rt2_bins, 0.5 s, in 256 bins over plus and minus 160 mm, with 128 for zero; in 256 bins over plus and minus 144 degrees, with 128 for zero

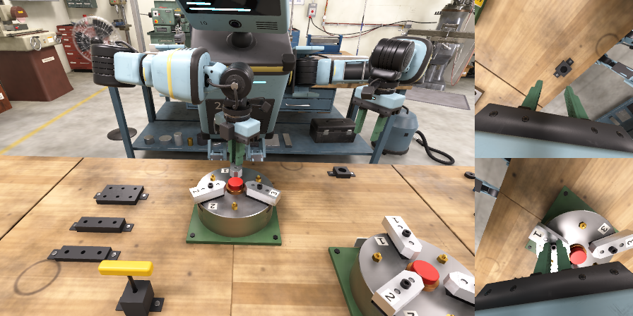R 470 -30 125, 0 0 -100, 72 70 0, 12. L 410 345 171, 0 0 -100, -90 -44 0, 44. Base. Camera 1016 -58 480, -84 5 -54, 5 100 2

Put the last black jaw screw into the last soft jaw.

0 128 129 129 128 128 105 193 128 128 128 128 128 128 154 128 128 128
